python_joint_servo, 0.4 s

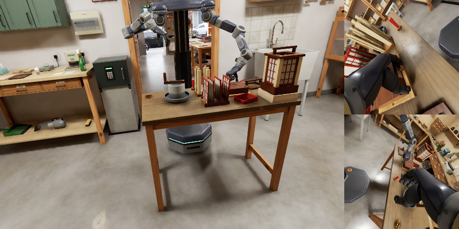R joints 96 76 -76 129 111 -80 -39, 287 -222 1148, 0 0 -100, 31 95 0, 43, tips 15 18 124, 21 76 125, 4 77 125, -12 77 122, -27 79 109. L joints 53 60 -104 52 116 -57 -108, 501 263 837, 14 1 -99, 0 100 1, 70, tips 15 -4 125, 24 -89 126, 6 -89 126, -10 -40 66, -21 -39 60. Torso joints 711. Base. Camera 1882 -362 1303, -90 9 -43, 14 99 -8
right.servo_j([1.676, 1.326, -1.328, 2.250, 1.941, -1.404, -0.679])
right.gripper.move(0.043)
right.move_thumb(0.015, 0.018, 0.124)
right.move_index(0.021, 0.076, 0.125)
right.move_middle(0.004, 0.077, 0.125)
right.move_ring(-0.012, 0.077, 0.122)
right.move_little(-0.027, 0.079, 0.109)
left.servo_j([0.920, 1.040, -1.816, 0.909, 2.016, -0.989, -1.884])
left.gripper.move(0.070)
left.move_thumb(0.015, -0.004, 0.125)
left.move_index(0.024, -0.089, 0.126)
left.move_middle(0.006, -0.089, 0.126)
left.move_ring(-0.010, -0.040, 0.066)
left.move_little(-0.021, -0.039, 0.060)
torso.move(0.711)
base.move(0.000, 0.000, 0.000)

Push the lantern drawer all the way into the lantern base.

right.servo_j([1.673, 1.326, -1.328, 2.248, 1.940, -1.403, -0.679])
right.move_middle(0.004, 0.076, 0.125)
right.move_little(-0.027, 0.078, 0.109)
left.servo_j([0.897, 1.040, -1.800, 0.879, 2.021, -0.998, -1.893])
left.move_index(0.024, -0.089, 0.125)
left.move_middle(0.006, -0.089, 0.125)
left.move_ring(-0.010, -0.040, 0.065)
